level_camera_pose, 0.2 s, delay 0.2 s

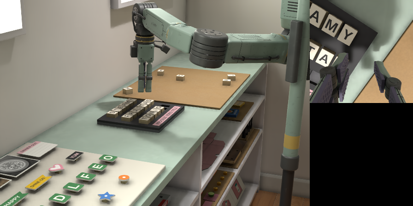R -38 473 1703, -3 100 1, -17 -2 99, 39. Base. Camera 547, 0 30 95, 100 0 0
R491618676497600501483498599039 B500500500

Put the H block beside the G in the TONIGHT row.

R481620696494600503557502582039
